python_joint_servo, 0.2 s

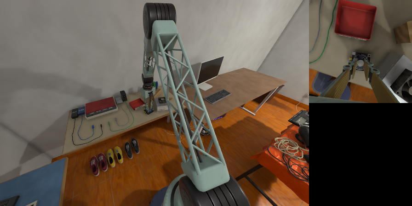R joints 11 49 101 0 31 -23, 812 -147 59, 0 0 -100, 20 -98 0, 27. Torso joints 156. Camera 56 171 796, 68 -35 -64, -46 -89 0
arm.servo_j([0.187, 0.849, 1.758, 0.004, 0.535, -0.395])
arm.gripper.move(0.027)
torso.move(0.156)

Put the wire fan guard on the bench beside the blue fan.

arm.gripper.move(0.067)
